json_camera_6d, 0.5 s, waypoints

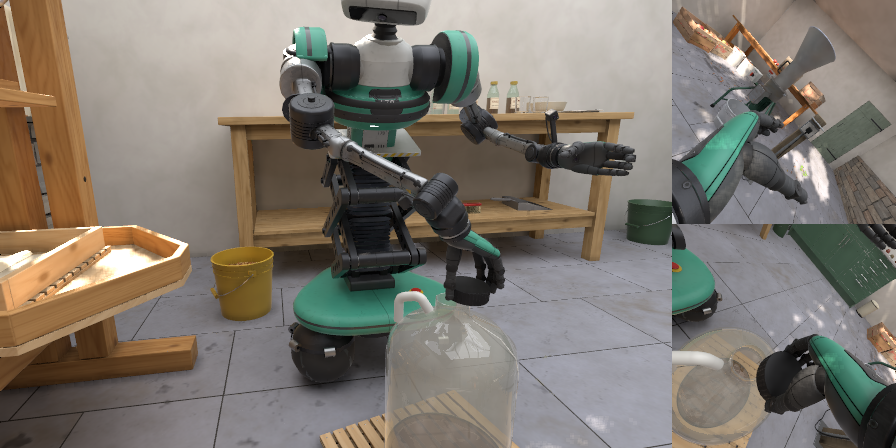R 256 126 760, 1 97 24, 88 -12 45, 73, tips 15 5 126, 22 93 126, 4 93 126, -12 89 122, -28 91 108. L 556 -149 828, -47 25 -85, -88 -5 47, 96, tips 15 12 123, 21 -106 124, 4 -106 125, -13 -107 122, -28 -104 102. Camera 792, -2 -97 -24
{"right": {"position": [0.256, 0.126, 0.760], "rotation": [-0.468, -0.205, 0.860, 0.884, -0.124, 0.451], "gripper": 0.073, "thumb": [0.015, 0.005, 0.126], "index": [0.022, 0.093, 0.126], "middle": [0.004, 0.093, 0.126], "ring": [-0.012, 0.089, 0.122], "little": [-0.028, 0.091, 0.108]}, "left": {"position": [0.556, -0.149, 0.828], "rotation": [-0.075, -0.966, -0.247, -0.879, -0.053, 0.474], "gripper": 0.096, "thumb": [0.015, 0.012, 0.123], "index": [0.021, -0.106, 0.124], "middle": [0.004, -0.106, 0.125], "ring": [-0.013, -0.107, 0.122], "little": [-0.028, -0.104, 0.102]}}

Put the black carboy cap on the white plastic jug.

{"right": {"position": [0.246, 0.128, 0.813], "rotation": [-0.466, -0.204, 0.861, 0.884, -0.125, 0.450], "gripper": 0.058, "thumb": [0.017, 0.042, 0.123], "index": [0.020, 0.066, 0.125], "middle": [0.005, 0.078, 0.124], "ring": [-0.012, 0.089, 0.122], "little": [-0.028, 0.092, 0.109]}, "left": {"position": [0.555, -0.149, 0.828], "rotation": [-0.076, -0.966, -0.247, -0.879, -0.052, 0.474], "gripper": 0.096, "thumb": [0.015, 0.012, 0.123], "index": [0.021, -0.106, 0.124], "middle": [0.004, -0.106, 0.125], "ring": [-0.013, -0.107, 0.122], "little": [-0.028, -0.104, 0.102]}}
